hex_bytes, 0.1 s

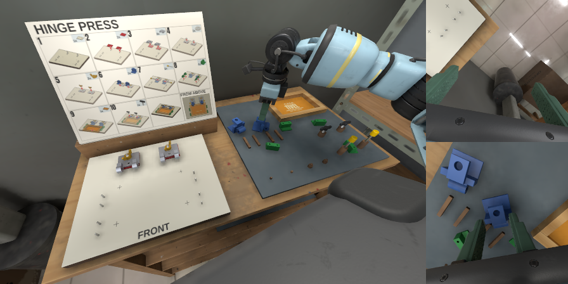R 176 345 447, 0 100 0, 35 0 94, 36. L -394 182 39, 0 100 -1, -65 0 -76, 110. Base. Head -25 48. Camera 423, 0 74 67, 100 0 0

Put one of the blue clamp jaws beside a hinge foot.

8077FC834800800800ABE800800800800800800000800800800800800
